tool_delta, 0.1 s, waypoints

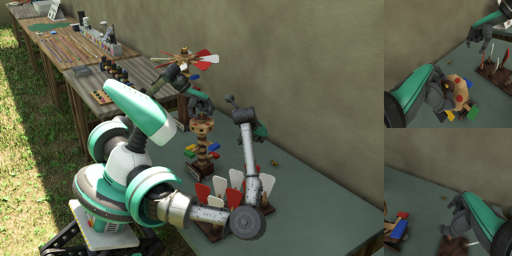R 191 646 1075, -22 91 36, 85 0 53, 32, tips 15 14 124, 14 79 125, 7 43 75, -10 40 66, -21 39 60. L 24 616 1201, 7 95 -29, -97 0 -24, 18, tips 16 -24 107, 17 -68 108, 6 -45 63, -10 -43 56, -22 -42 51. Base. Camera 1629, -1 48 88, 100 3 0

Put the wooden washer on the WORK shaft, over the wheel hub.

R500500500500500500501t500500500i500499500m500500500r500500499l500500500 L502500485500500500502t500502500i500498500m500500500r500500499l501501501 B500500500
